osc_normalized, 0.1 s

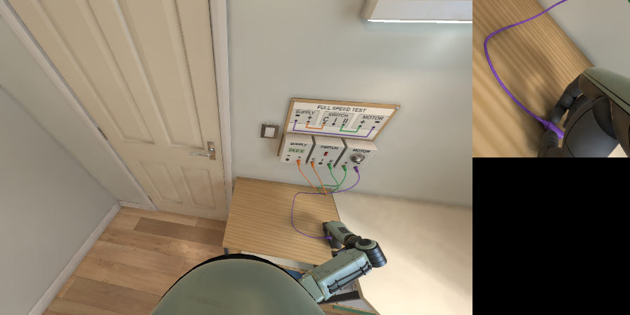R 402 -460 0, 1 -9 -100, 100 4 0, 4, tips 22 39 129, 24 73 131, 8 53 90, -14 49 80. Base. Camera 112 1 854, 71 1 -70, 2 -100 0

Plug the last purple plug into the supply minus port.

[0.000, 0.000, 0.000, 0.000, 0.000, 0.000, 0.93, 0.000, 0.000, 0.000, 0.000, 0.000, 0.000, 0.000, 0.000, 0.000, 0.000, 0.000, 0.000, 0.000, 0.000, 0.000]
